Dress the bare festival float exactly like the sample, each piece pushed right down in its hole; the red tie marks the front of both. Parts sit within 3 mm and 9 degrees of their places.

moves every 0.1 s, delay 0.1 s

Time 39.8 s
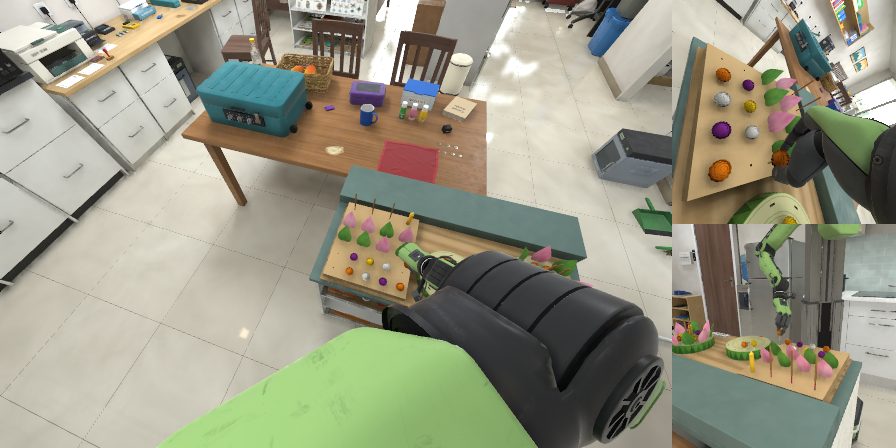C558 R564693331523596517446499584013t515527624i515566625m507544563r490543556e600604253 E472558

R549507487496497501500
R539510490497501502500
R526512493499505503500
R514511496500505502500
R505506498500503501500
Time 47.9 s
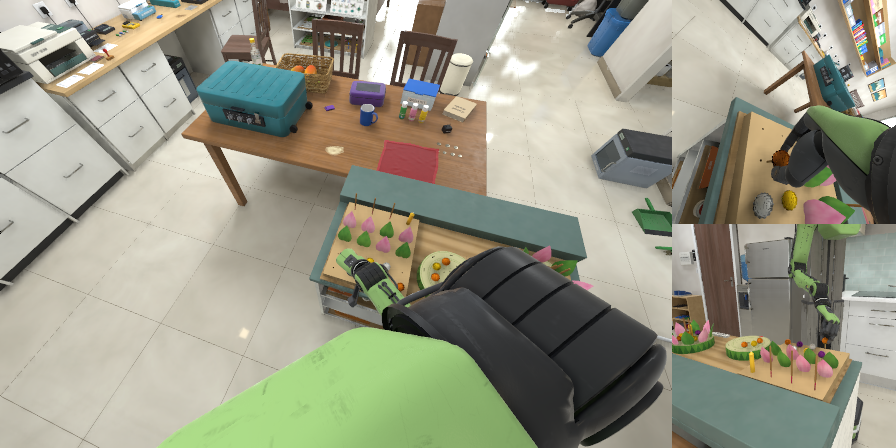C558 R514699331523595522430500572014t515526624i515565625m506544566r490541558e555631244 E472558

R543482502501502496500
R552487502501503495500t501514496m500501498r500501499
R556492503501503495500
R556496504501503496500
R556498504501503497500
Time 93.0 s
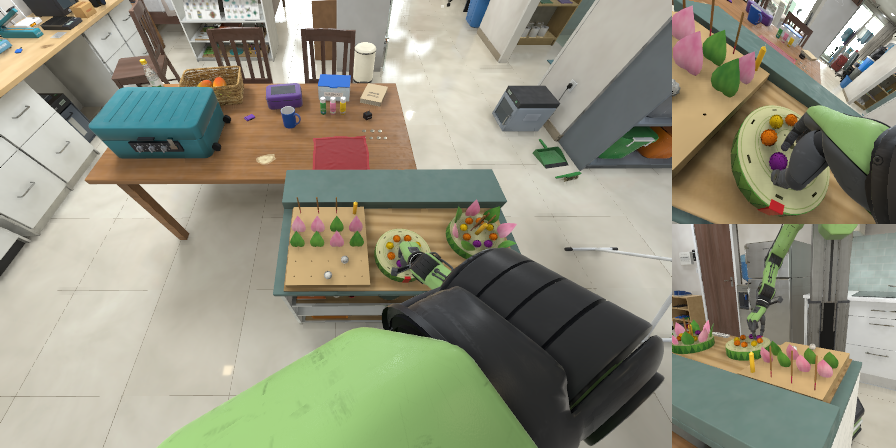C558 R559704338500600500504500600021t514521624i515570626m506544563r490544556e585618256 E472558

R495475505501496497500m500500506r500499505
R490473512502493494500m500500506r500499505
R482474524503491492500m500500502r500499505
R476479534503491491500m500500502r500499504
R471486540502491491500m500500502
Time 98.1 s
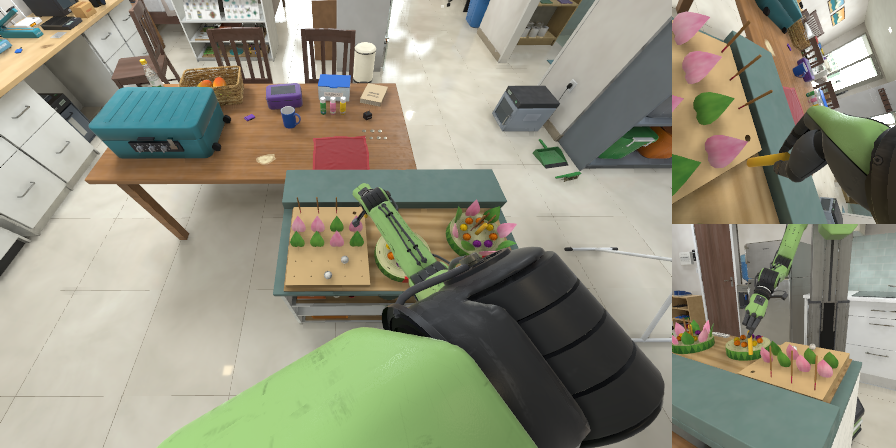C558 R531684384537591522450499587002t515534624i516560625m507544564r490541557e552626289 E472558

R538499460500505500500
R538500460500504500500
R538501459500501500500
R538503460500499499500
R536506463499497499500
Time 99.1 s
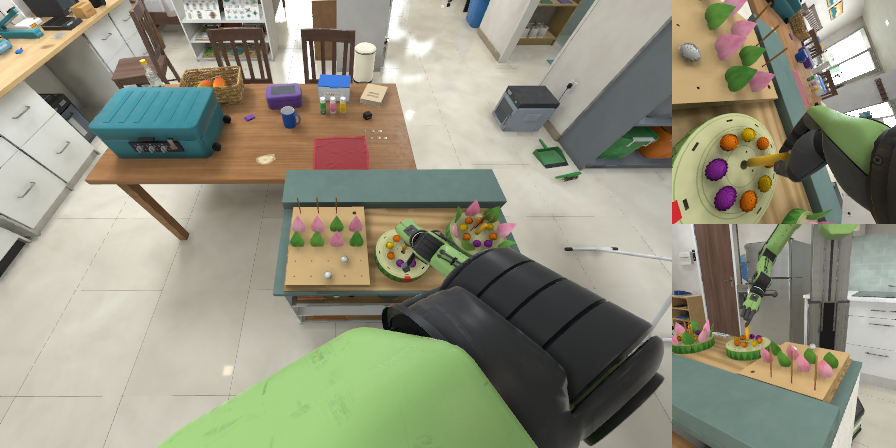C558 R563688351536591520452500588003t515534624i516560625m507545562r490542556e592612264 E472558

hold
hold
R500501499
R500503498499501501500
R500504498499502501500
R500504499
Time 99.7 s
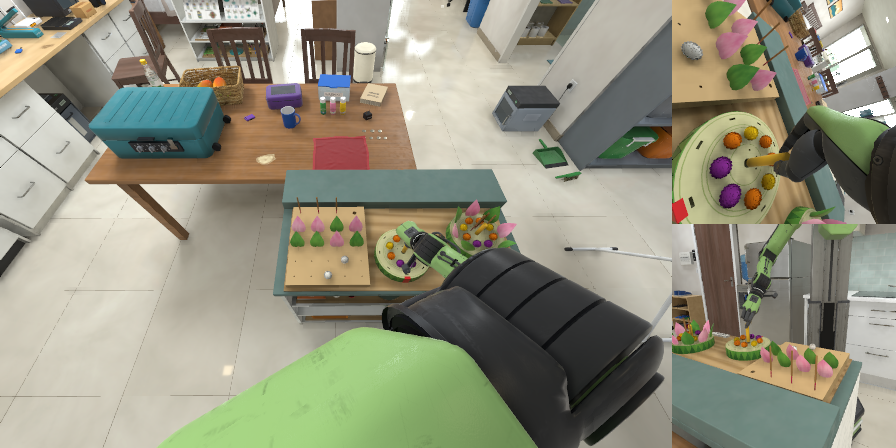C558 R564690350535592519453500588003t515534624i516560625m507545562r490542556e592613263 E472558

R501503500
R501504501
R500504501
R500504501
R500504500
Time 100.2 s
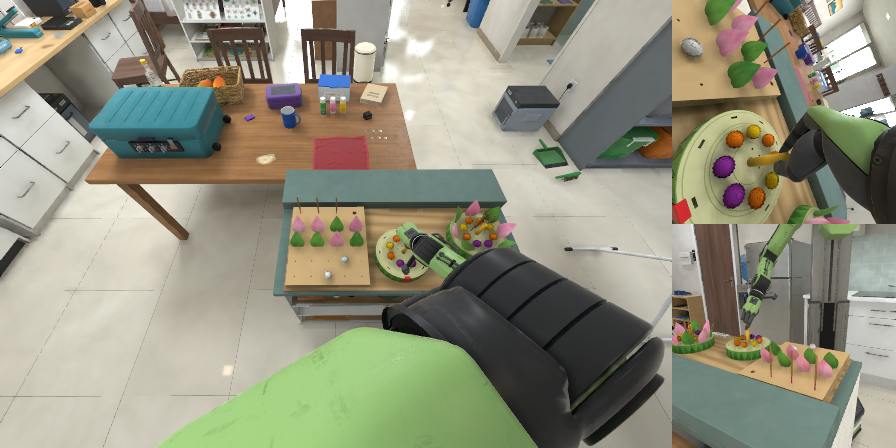C558 R564692351535592518454500589003t515534624i516560625m507545562r490542556e590614263 E472558

R500505500500499500500
R500505500
R499505500
R499506500
R500506499500499500500
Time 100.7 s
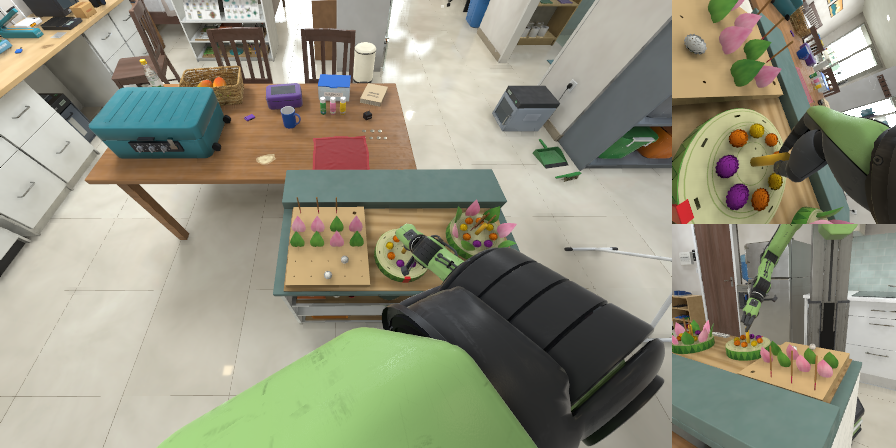C558 R564694351535592519453500588003t515534624i516560625m507545562r490542556e589615263 E472558

R500505499
R500504500
R500503500
hold
hold
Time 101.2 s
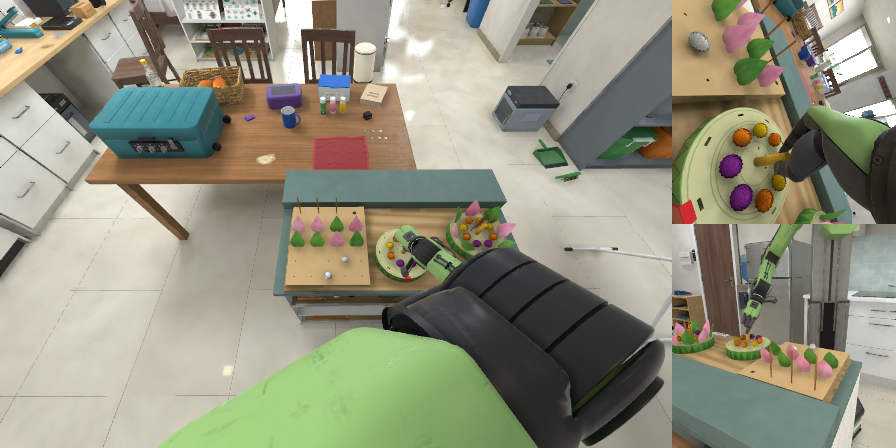C558 R564696351535592519452500588003t515535624i516560625m507545562r490542556e587616263 E472558

hold
R501501500t501509498i501492498
R501500500t500502500i500498500
Rt500499500i500501500
R500499500t500497500i500502500
R500495500t500496499i500503499
R500490500t500497500
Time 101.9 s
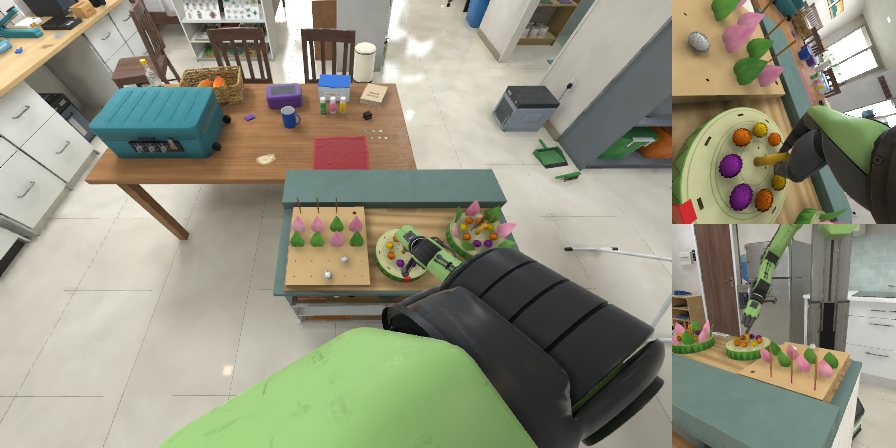C558 R564696351535592519452500588006t514533624i515562625m507545562r490542556e588616263 E472558

R500486500t501497500i500501500m500500502r500499502
R500484499501500500500i500501501m500497504r500499505
R500484500501499499500i500501501m500500506r500499505
R499487499t500499500m500500504r500499506
R499492500i500501500m499501507r500499505
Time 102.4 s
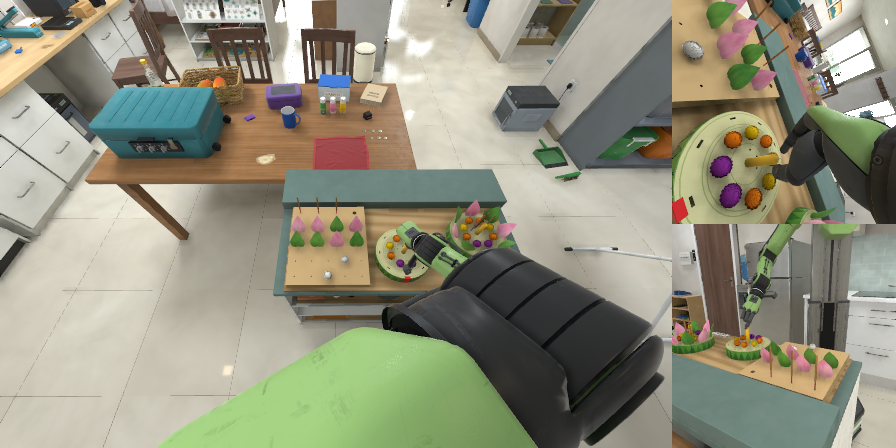C558 R564689351535591520452499588010t515529624i515565626m507543566r490541560e592612263 E472558

hold
Rm500500505r500500502
Rm500500502
hold
Rt500495501i499506501
Rt499483502i498519502
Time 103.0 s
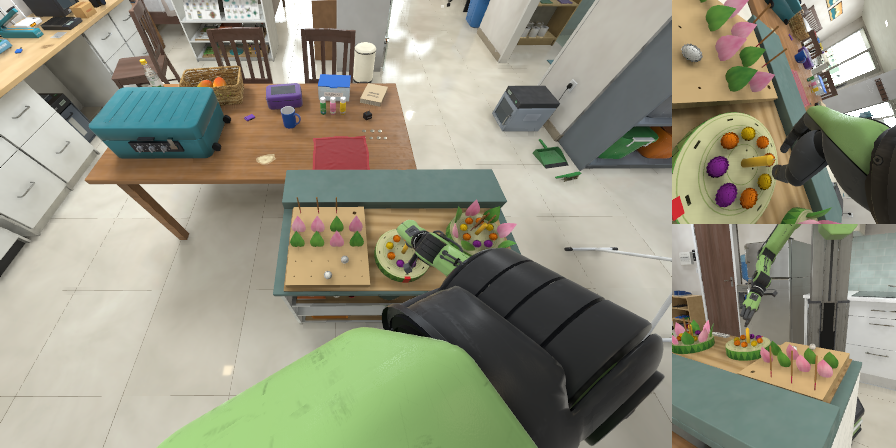C558 R564687351536591520452499588011t515528624i516566626m506544574r490540566e593611263 E472558

Rt500470501i499531500
Rt500466498i500530497
Rt500475497i501521496
Rt500487497
hold
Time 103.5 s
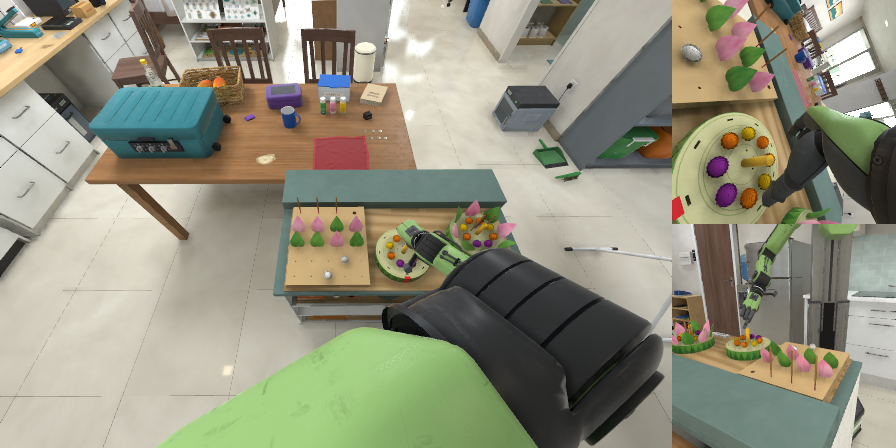C558 R564687351536591520452499588066t515492624i515602625m506544574r490540566e593611263 E472558

hold
R496493503501499499500t500508501i500496501
R490486508t500515501i500488502
R479484517502503500500t500516498i500489501
R469488524501506503500t500513493i500486495
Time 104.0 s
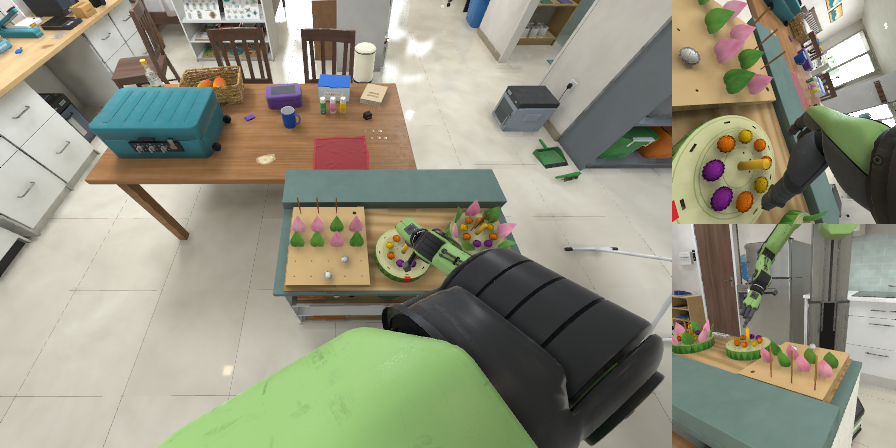C558 R562685352536591521451499587061t515496624i515600625m506544574r490540566e593611264 E472558

R462493529501507505500t501513485i500488490
R459496532500507506500t501510485i501486483
R458497533500505506500t501511489i501489487
R459499533500503506500t501514496i501490493
R459500532500501505500t501510499i501491499
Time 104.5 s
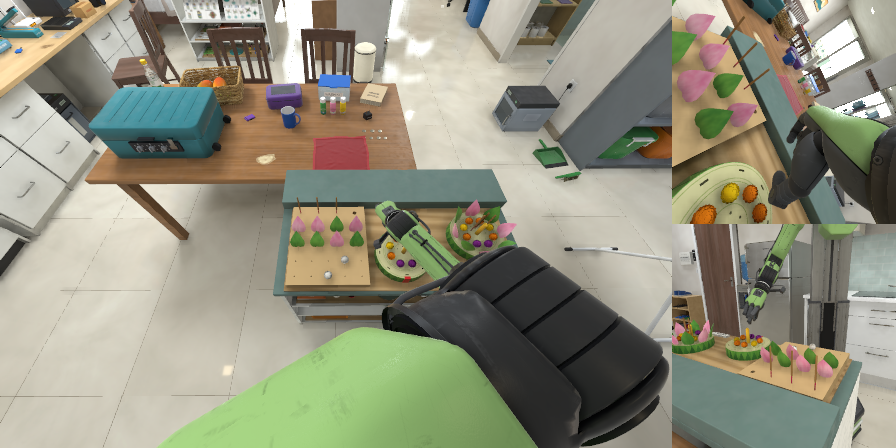C558 R543681367531593519461495592029t516516608i516577609m506544574r490540566e574623273 E472558

R459500532500500505500t501509500i501488500
R459499532500499505500i501495500
R459499532501498505500i501495499
R458499532501498504500t500498500
R459500532500498504500t500499500
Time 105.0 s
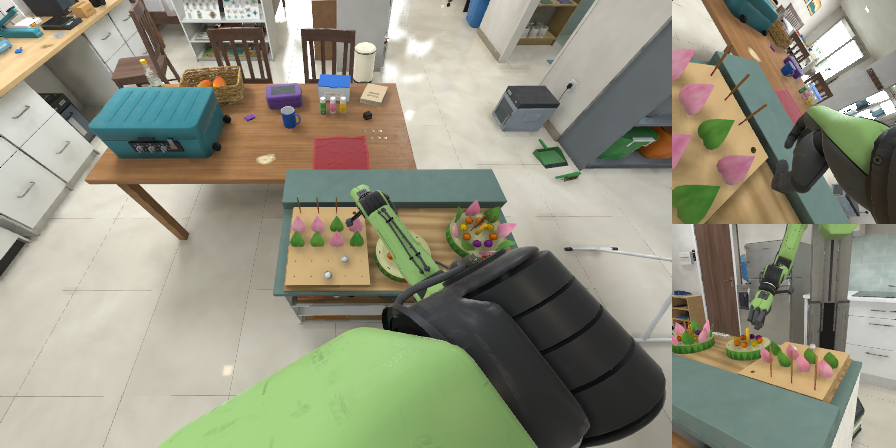C558 R524681382523595518462492592010t517529607i517566608m506544574r490540566e552628287 E472558

R462502530500498504500t500502499i500499500
R466504526500498504500t500501499i500498500
R475506518t501502499i500499500
R484507512500499502500t500502499i500498499
R493505505t500501500i500501500
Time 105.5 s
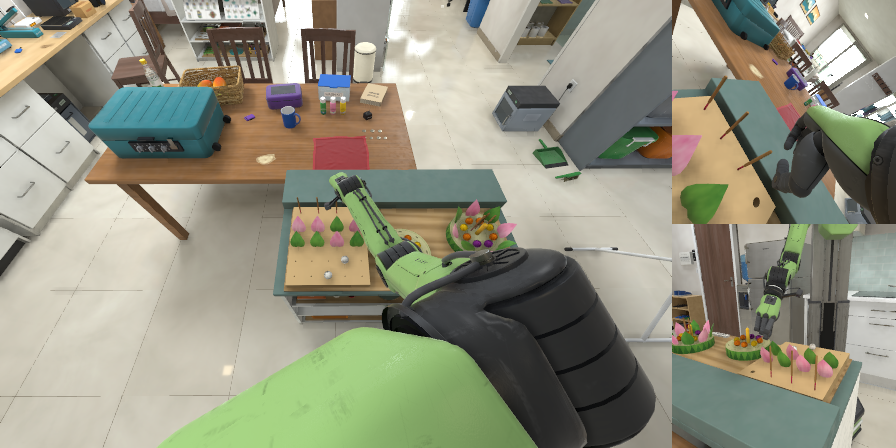C558 R503683398516597519459489591008t517530606i518563608m506544574r490540566e534622301 E472558

R498502501
Ri500501501
hold
hold
R499501500
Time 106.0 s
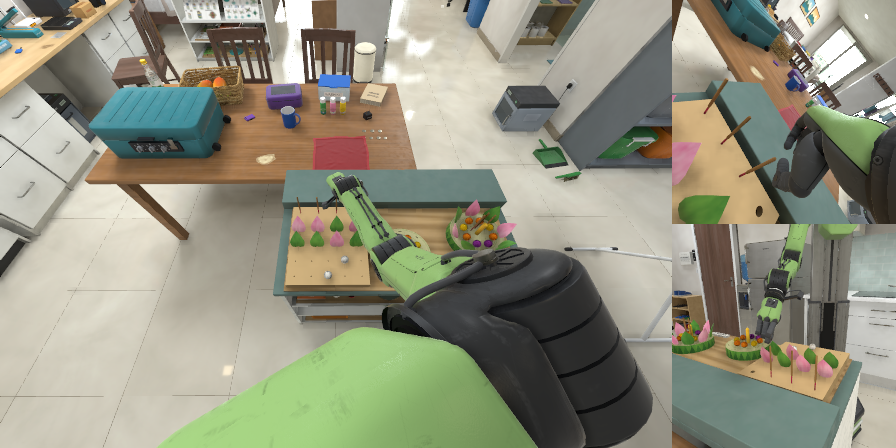C558 R501684399515597519459489590007t517531606i518564608m506544574r490540566e532621303 E472558

R499504500
R499511499500499500500
R499517499
R499519500
R500516500
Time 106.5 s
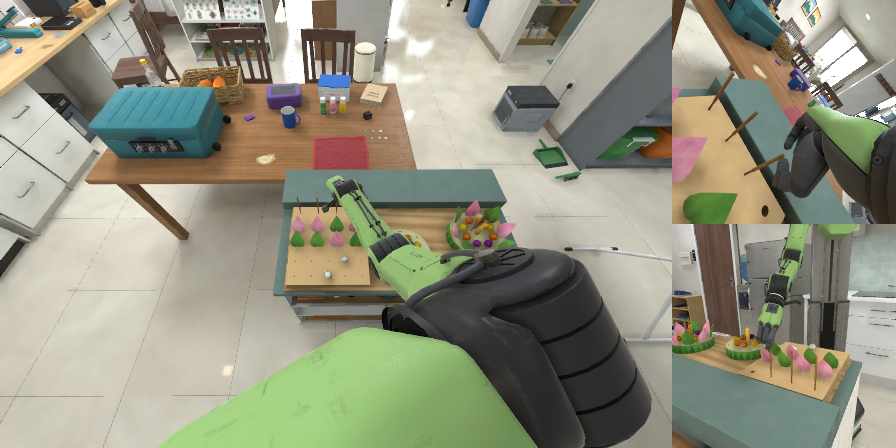C558 R501689399514597519458489590007t517531606i518564608m506544574r490540566e530621304 E472558

R500509500
hold
R500500500501500500500
hold
hold
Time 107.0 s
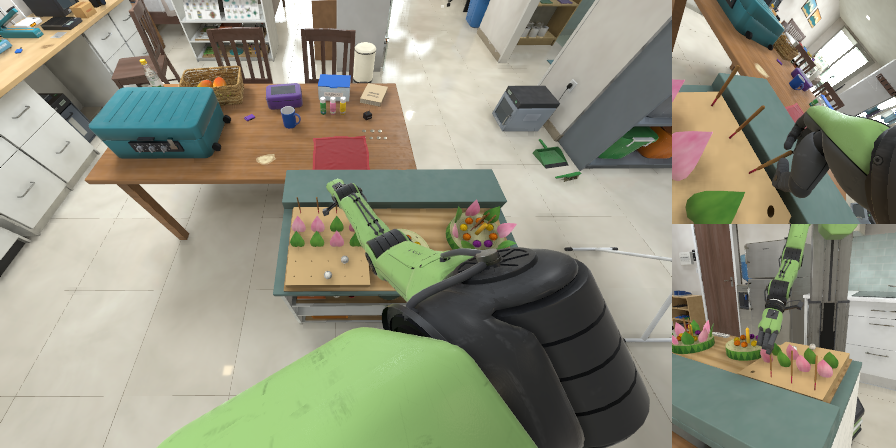C558 R501693399514597519457488590007t517531606i518564608m506544574r490540566e529619306 E472558

Rt500504501i500495500
hold
R500499500t500504500i500495500
Ri500496500
hold
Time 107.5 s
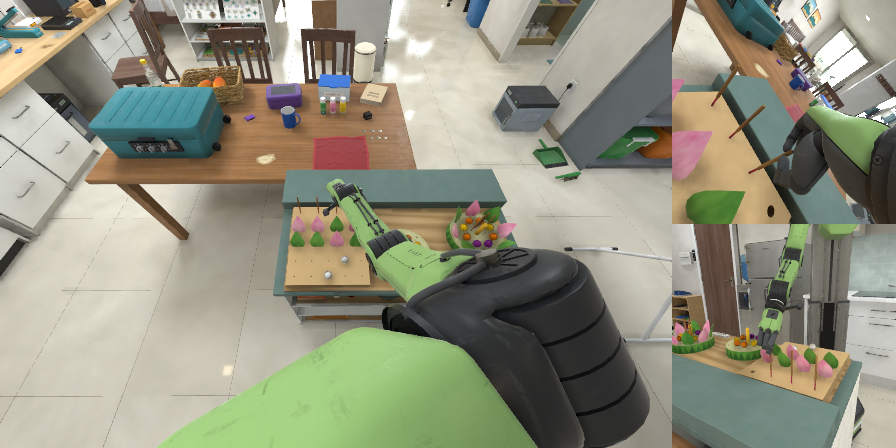C558 R501693399514597519457488590001t517535607i518559608m506544574r490540566e529619305 E472558

Rt500501500
Rt500499500i500499499
Rt501500499i501497498m500500499r500500499
Rt500502500i500500499m500500501r500500501
Rt500501499i500498499m500500499r501500500
Rt500501499m500500498r500500498
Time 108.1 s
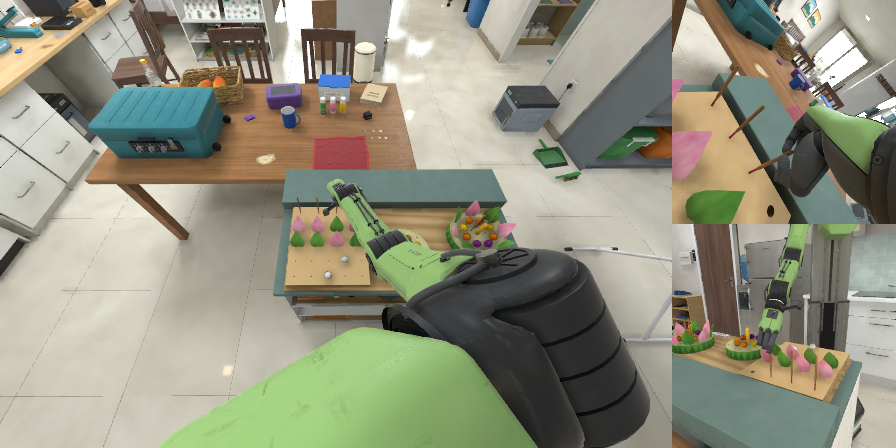C558 R501693399514597519457488590000t518536606i519555607m506543573r490540565e529619305 E472558

Rm500500497r500500497
Rt500501500m500500497r500500497
Rt500502500i500498500m500500497r500500497
Rt500503499i500498499m500500497
Ri500497499m500500497r500500497
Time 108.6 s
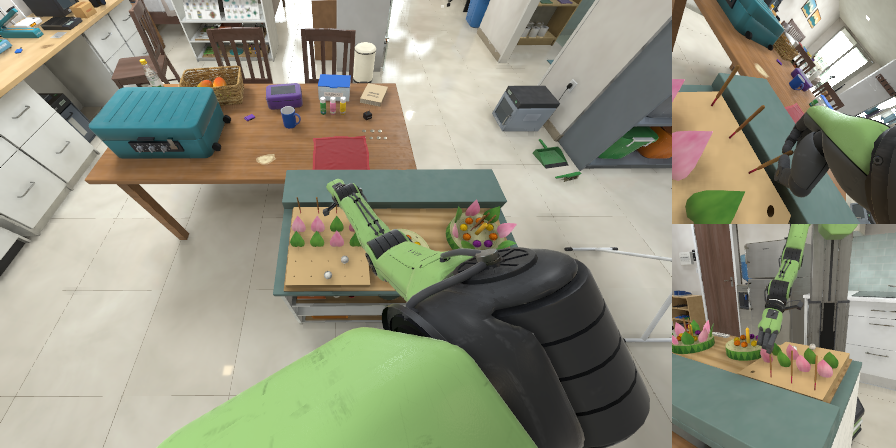C558 R501693399514597519457488590000t518537606i519555607m506544570r490540562e529619305 E472558

R500498500t501503499m500500497
R500496500r500501498
R500493500m500501498r500501498
R500492500t500503499i501497499
R500494499m500501499r500501499
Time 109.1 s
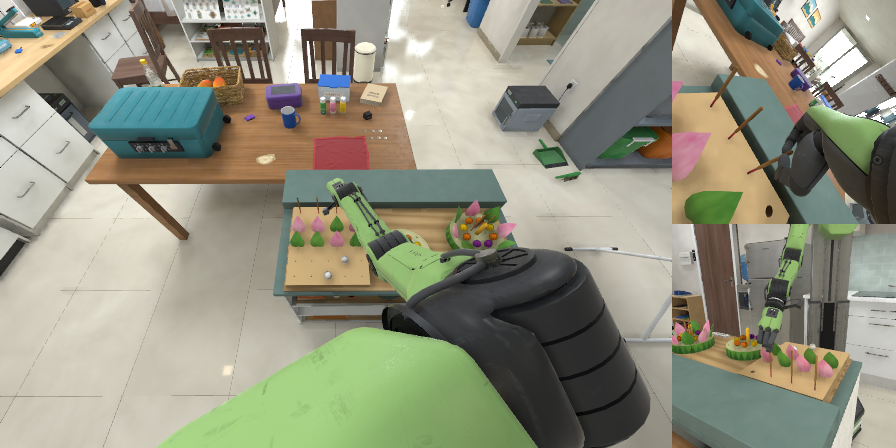C558 R501691399514597519458488590000t518537606i519554607m506544566r490541559e530620305 E472558

hold
hold
hold
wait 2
R499500501
hold
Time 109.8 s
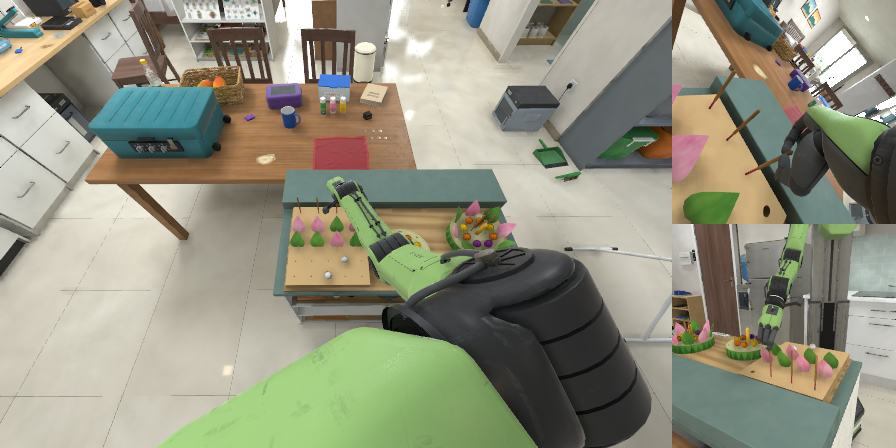C558 R501690399514597519458488590000t518537606i520554608m506545565r490542558e530621304 E472558

hold
hold
R500493499
R500484499500501500500
R502477499
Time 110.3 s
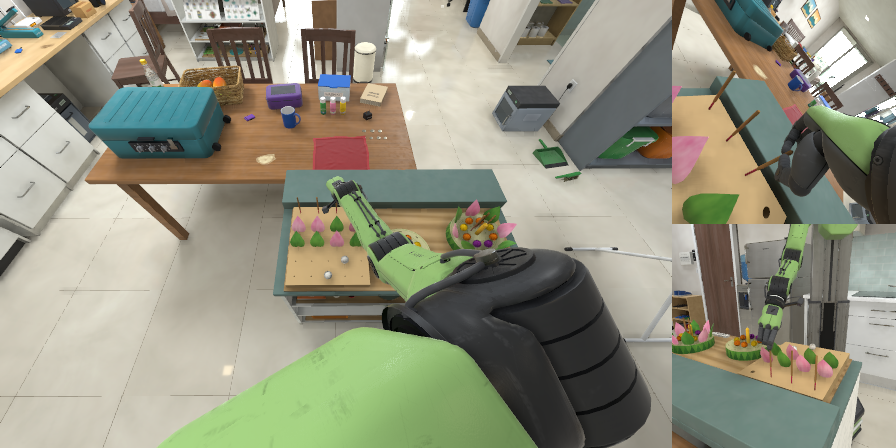C558 R501689399514597519458488590000t518537606i520554608m506545565r490542558e530621304 E472558

R504474496500501499500t501502499m500499501r500500501
R512474490501501498500
R521475484502501497500i500498499m500499502r500499502
R528480478503500496500
R530485476503500496500
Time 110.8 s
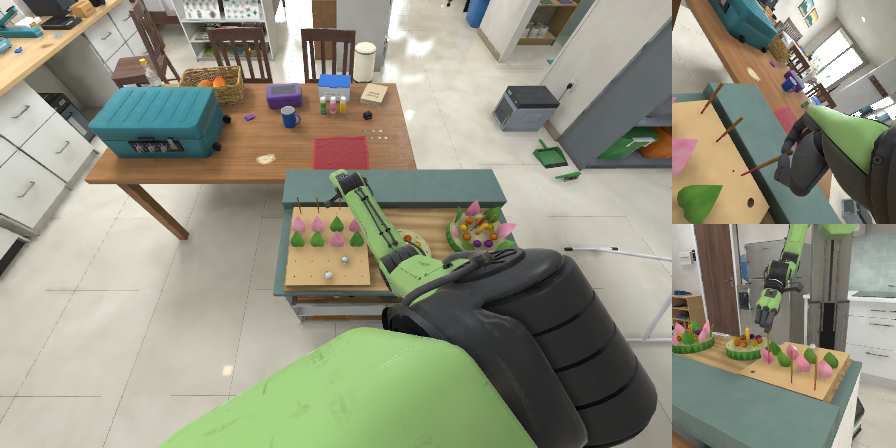C558 R506676395517596521459488590000t518537606i519554608m506544566r490542559e538625297 E472558

R532490474503500496500
R532493475503499496500m500500501
R533495474504498495500
R533497474504497495500
R532498473503496495500r500500501
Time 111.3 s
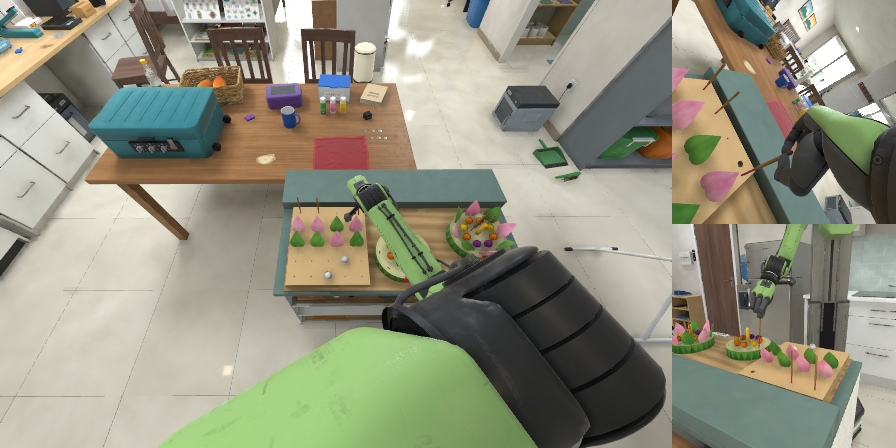C558 R523670383524593527457485589000t518537606i519554608m506544568r490541560e557627284 E472558

R532499473503495495500
R533500473503494494500
R533502473503492494500
R533502473503490494500
R533502473502488493500
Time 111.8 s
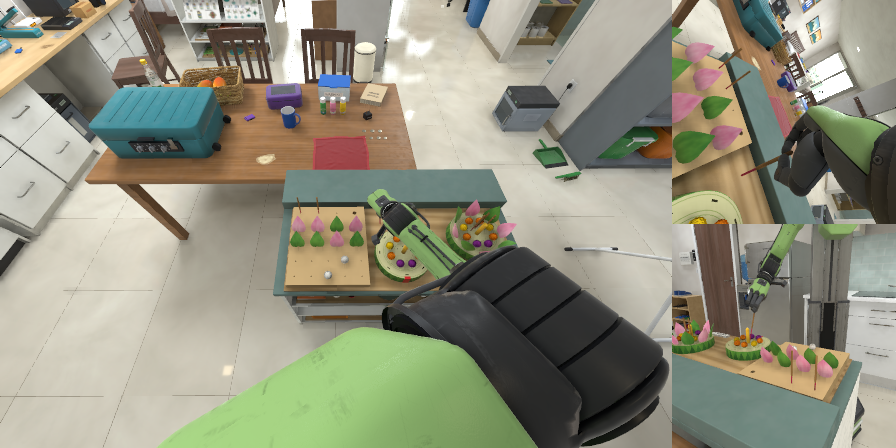C558 R540670369529589535446485583000t518537606i519554608m506544568r490541561e580620272 E472558

R532502474501486493500
R531502475500484493500
R529502477499483493500
R526501480498482494500
R524501483497482494500
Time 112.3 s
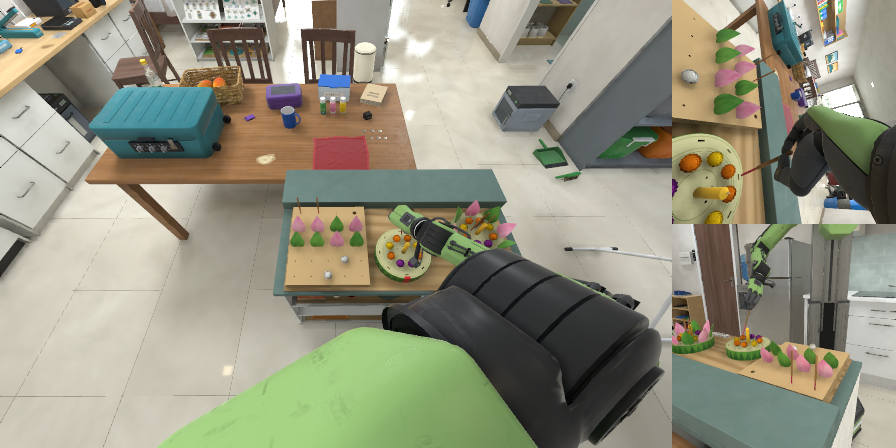C558 R556670357529585544425491566000t518537606i519554608m506544568r490541561e602600268 E472558

R522500485496483495500
R521500487495483495500
R520500489494483495500
R519499490494483496500
R518499491493483496500
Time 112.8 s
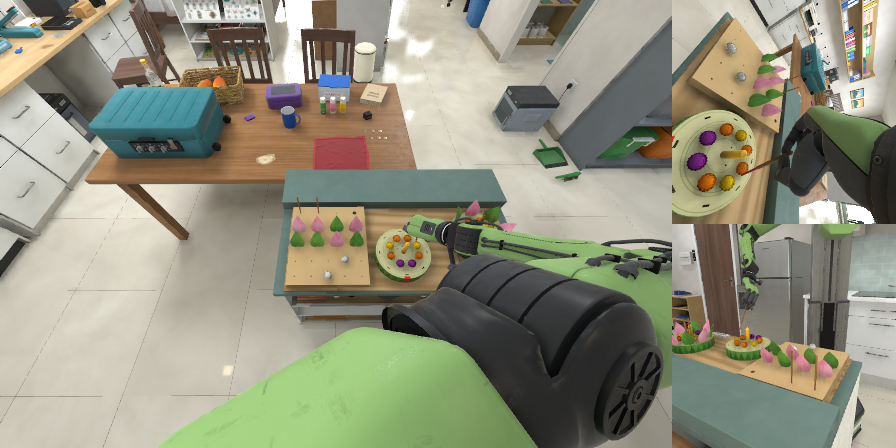C558 R567671349523586547408503539000t518537606i519554608m506544568r490541561e612578277 E472558

R519499492492483496500
R521499493491484497500
R525499493489485499500
R529498492488486499500
R534498491488490501500
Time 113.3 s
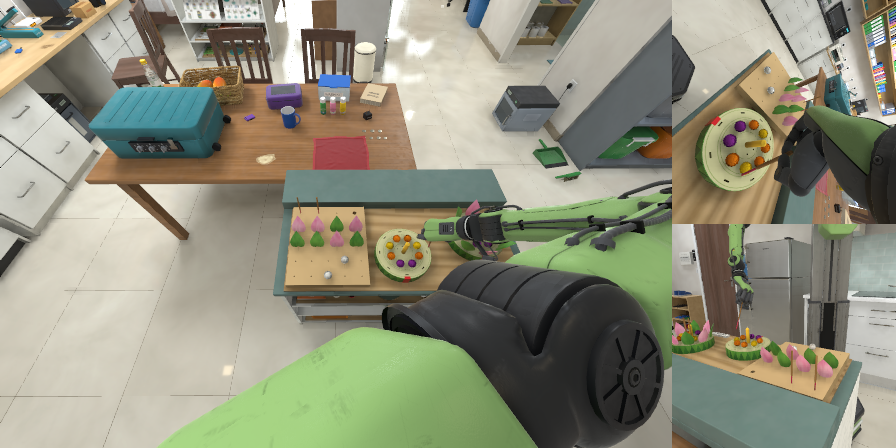C558 R577671345514591539401511509000t518537606i519554608m506544568r490541561e612562291 E472558

R538498489489495502500
R540498487491501503500
R541499486493505504500
R539500485496508504500
R536502485498510503500
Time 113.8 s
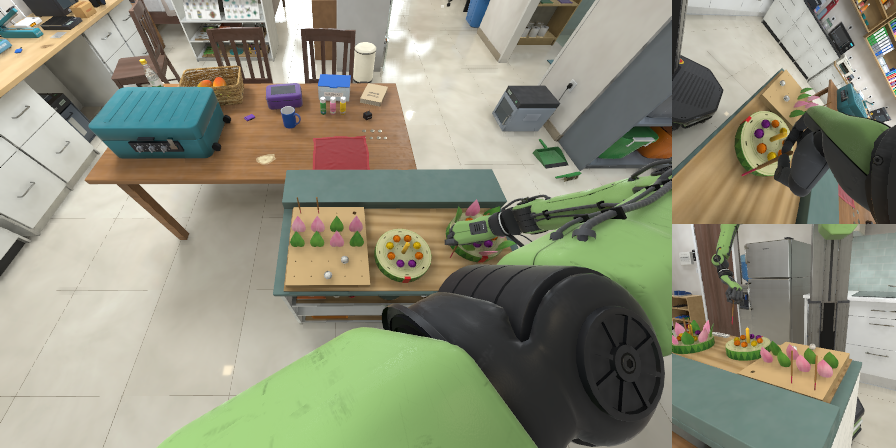C558 R596670338507597524400507501000t518537606i519554608m506544568r490541561e611559294 E472558

R528504487500512503500
R519506490502511502500
R509505494502507501500
R503502498
hold
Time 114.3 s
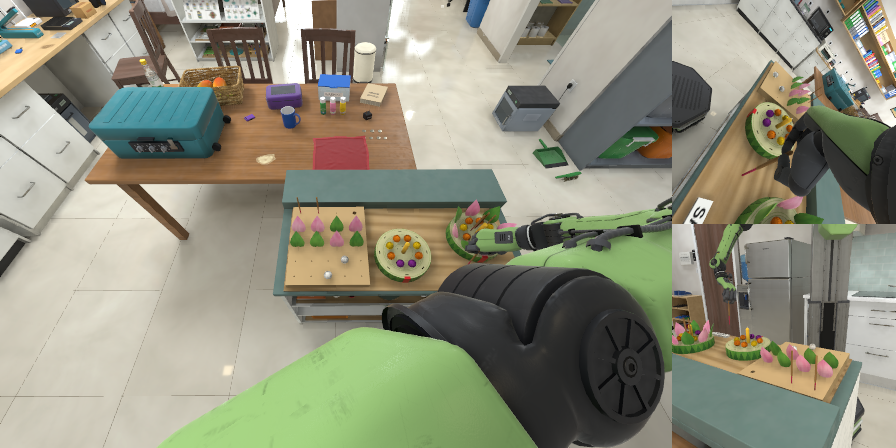C558 R609672333506597523402502518000t518537606i519554608m506544568r490541561e614565285 E472558

hold
hold
hold
B500500507
B500500520
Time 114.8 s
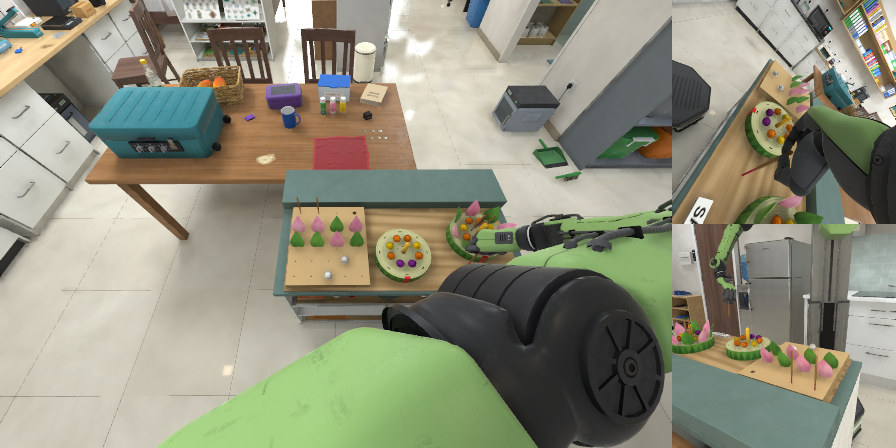C558 R609672333506597523402502518000t518537606i519554608m506544568r490541561e614565284 E472558

B500500537
R498500502 B500500551
B500500562
B500500570
R499499500 B500500574
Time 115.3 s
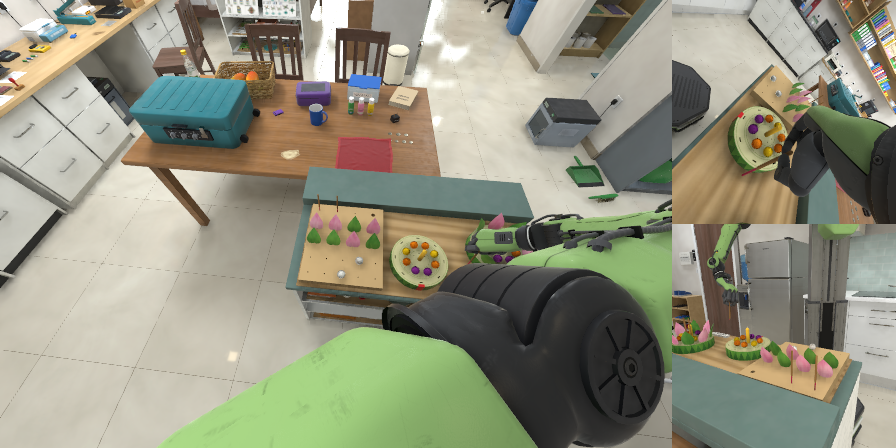C558 R609672333506597523402502518000t518537606i519554608m506544568r490541561e614565284 E472558

R499499500 B500500577
B500500574
B500500571
B500500562
R500500499 B500500551
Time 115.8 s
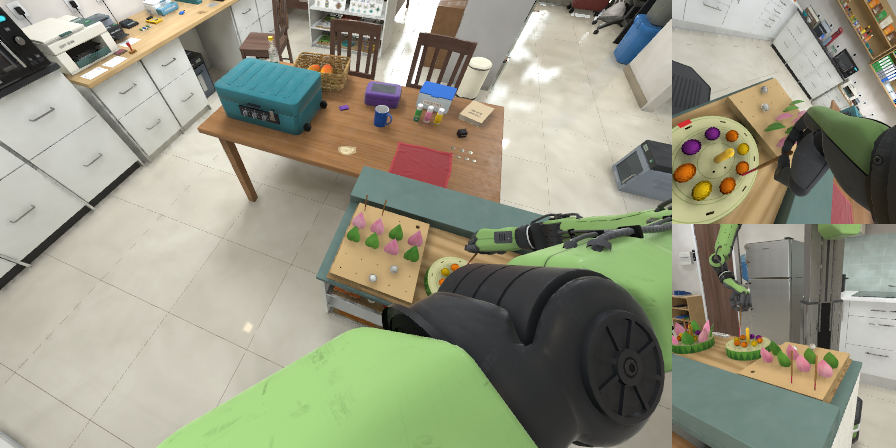C558 R609672333506597523402502518000t518537606i519554608m506544568r490541561e614565285 E472558

B500500538
R501500498 B500500523
hold
R502500498
hold
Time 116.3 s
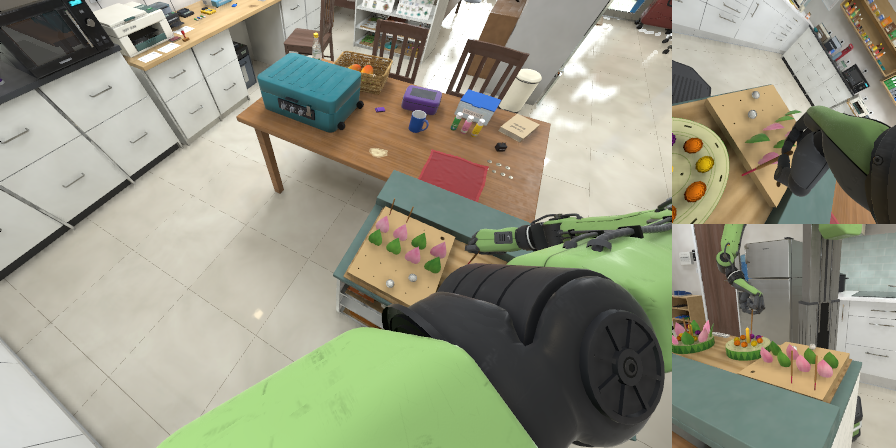C558 R609672333506597522402502518000t518537606i519554608m506544568r490541561e614565284 E472558

hold
hold
hold
R505500492499500501500
R512500483497500502500
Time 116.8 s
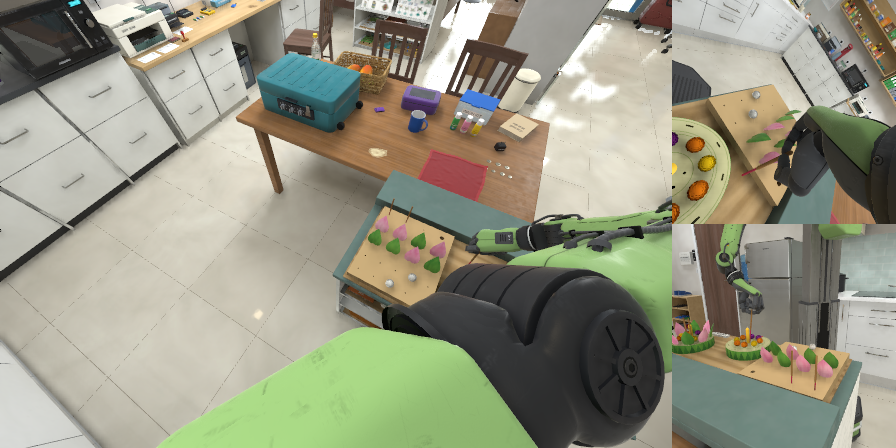C558 R609672333506597523402502518000t518537606i519554608m506544568r490541561e614565284 E472558

R520500473496502504500
R523499468497503505500
R524502465498505505500
R524505465500508505500
R521511468502513504500
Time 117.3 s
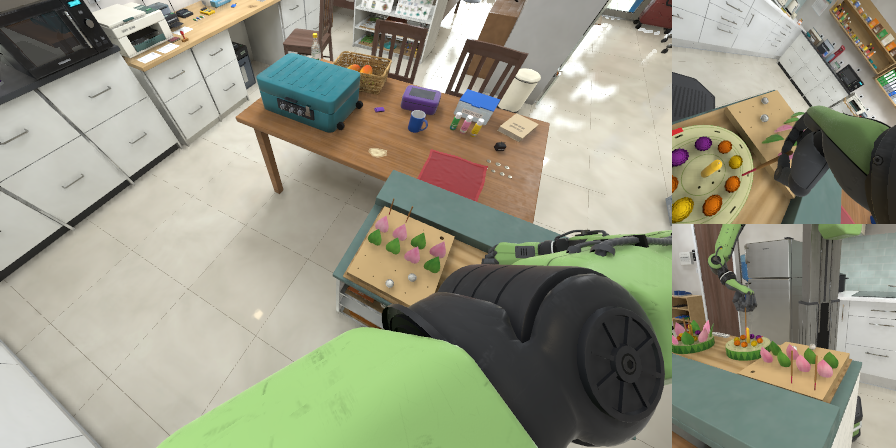C558 R619673319500598518403496522000t518537606i519554608m506544568r490541561e615568277 E472558

R517516472504515504500
R511519480504515503500
R505518488504512502500
R502512496502507500500
hold
